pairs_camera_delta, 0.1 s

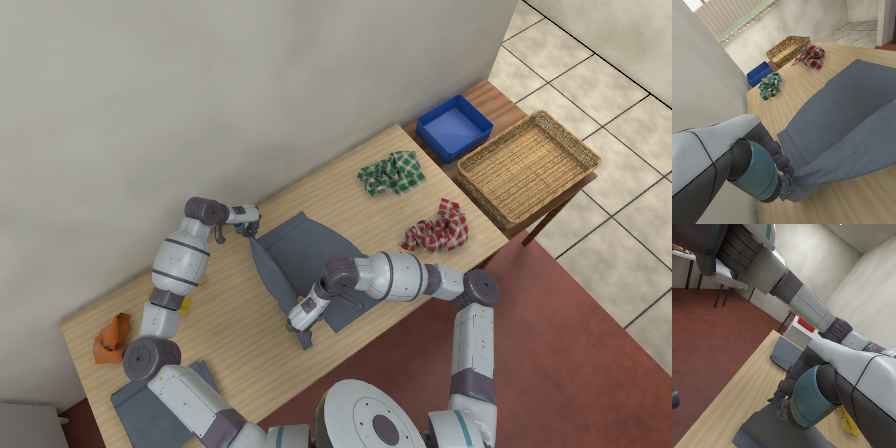R -95 313 1267, -11 52 85, -82 44 -37, 0, tips 20 45 153, 30 62 155, 6 61 153. L -306 25 1498, -4 47 88, -82 48 -30, 0, tips 22 -43 155, 30 -64 155, 3 -61 154. Base. Camera 1500, -4 -43 -90

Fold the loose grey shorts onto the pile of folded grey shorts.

R: position x=+9 y=-7 z=+1 thumb thumb_x=+5 thumb_y=+35 thumb_z=-16 index index_x=-2 index_y=-24 index_z=-12 middle middle_x=+1 middle_y=-8 middle_z=-4 | L: position x=+6 y=-4 z=+1 rotation rx=-0.4 ry=-0.5 rz=+0.3 thumb thumb_x=+4 thumb_y=-42 thumb_z=-18 index index_x=-2 index_y=+26 index_z=-13 middle middle_x=+3 middle_y=+10 middle_z=-6 | base forward=+0 left=+0 turn_left=+0.0
